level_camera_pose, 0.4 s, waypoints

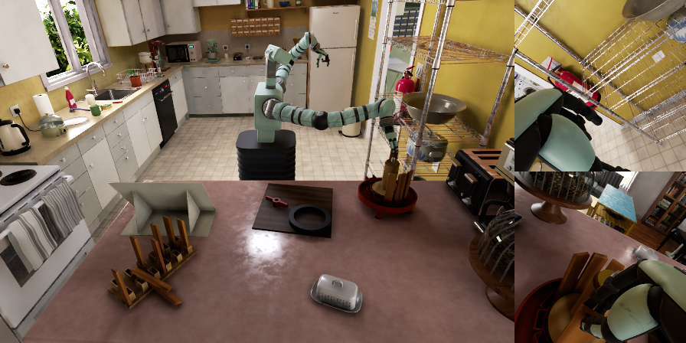R 586 629 1230, 28 96 -10, -33 0 -94, 6, tips 13 29 104, 20 47 106, 6 48 105. L 426 423 2153, 0 100 0, -98 0 -22, 39, tips 13 -4 105, 13 -75 105, 5 -36 62. Base. Camera 879, -3 50 87, 100 5 0
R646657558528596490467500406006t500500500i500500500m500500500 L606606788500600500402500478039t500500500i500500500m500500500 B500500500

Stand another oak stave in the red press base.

R645660559527595486460498408000t502515495i498491496m499493497
